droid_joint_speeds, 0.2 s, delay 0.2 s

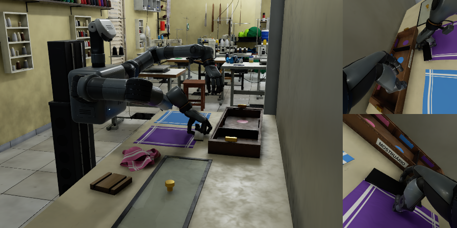R joints 88 41 -93 118 47 -76 104, 524 51 2, 0 0 -100, 100 2 0, 22, tips 17 19 108, 26 72 109, 6 44 67, -13 41 59. L joints 77 99 -62 112 120 -60 -20, 546 284 170, 0 0 -100, -63 77 0, 30, tips 17 -24 124, 26 -70 124, 6 -70 124, -15 -71 121. Torso joints 499. Base. Camera 792 -1398 501, -26 93 -26, 96 27 -1

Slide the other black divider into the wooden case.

[0.04, 0.03, 0.06, 0.03, 0.08, -0.04, -0.04, 0.92, 0.000, 0.000, 0.000, 0.000, 0.000, 0.000, 0.000, 0.000, 0.000, 0.000, 0.000, 0.000, 0.00, 0.00, 0.00, 0.00, 0.00, 0.00, 0.00, 0.69, 0.000, 0.000, 0.000, 0.000, 0.000, 0.000, 0.000, 0.000, 0.000, 0.000, 0.000, 0.000, 0.000, 0.000, 0.000, 0.00]
